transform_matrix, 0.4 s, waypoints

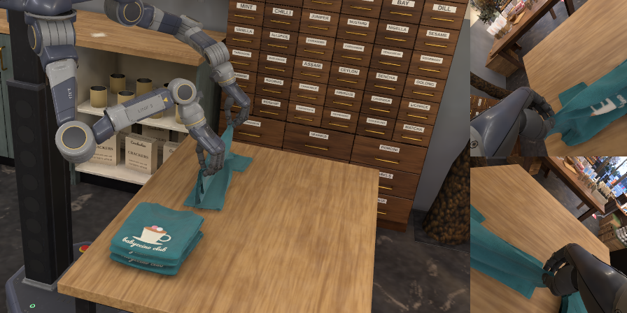R 507 -144 920, -17 -1 -99, 98 6 -17, 1, tips 17 43 122, 21 59 125, 4 58 124, -12 54 122, -28 56 109. L 484 212 919, -18 0 -98, -98 -7 18, 0, tips 16 -41 122, 20 -57 125, 4 -57 124, -12 -52 121, -27 -54 110. Base. Camera 897 -1461 1642, -20 87 -44, 96 27 9
right matrix: -0.065 0.983 -0.171 0.507 0.998 0.065 -0.007 -0.144 0.004 -0.171 -0.985 0.920; gripper: 0.001; thumb: 0.017 0.043 0.122; index: 0.021 0.059 0.125; middle: 0.004 0.058 0.124; ring: -0.012 0.054 0.122; little: -0.028 0.056 0.109
left matrix: 0.067 -0.982 -0.176 0.484 -0.998 -0.067 -0.003 0.212 -0.009 0.176 -0.984 0.919; gripper: 0.000; thumb: 0.016 -0.041 0.122; index: 0.020 -0.057 0.125; middle: 0.004 -0.057 0.124; ring: -0.012 -0.052 0.121; little: -0.027 -0.054 0.110
base: 0.000 0.000 0.000

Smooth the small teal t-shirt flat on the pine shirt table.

right matrix: -0.082 0.971 -0.226 0.527 0.997 0.082 -0.011 -0.143 0.007 -0.226 -0.974 0.903; gripper: 0.000; thumb: 0.018 0.055 0.117; index: 0.020 0.050 0.121; middle: 0.004 0.056 0.123
left matrix: 0.083 -0.969 -0.232 0.497 -0.997 -0.082 -0.015 0.212 -0.005 0.233 -0.973 0.902; thumb: 0.017 -0.055 0.117; index: 0.020 -0.046 0.121; middle: 0.004 -0.053 0.123; ring: -0.012 -0.054 0.121
base: 0.000 0.000 -0.001
